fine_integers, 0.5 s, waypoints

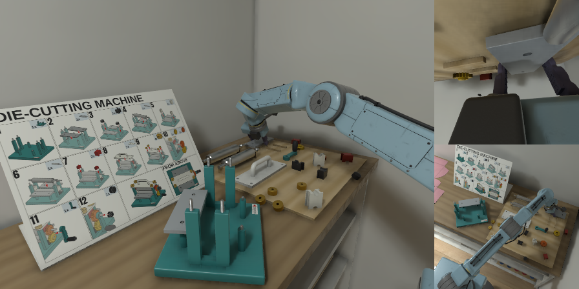R 717 -367 25, -2 -54 -84, 100 -2 -1, 53. Base. Camera 227 464 336, 64 -70 -32, -75 -66 -3
71651,-36749,2503,19155,18833,-5730,5300,0,0,0

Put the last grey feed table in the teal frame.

69608,-33038,9621,18671,19220,-5596,4720,2,18,0
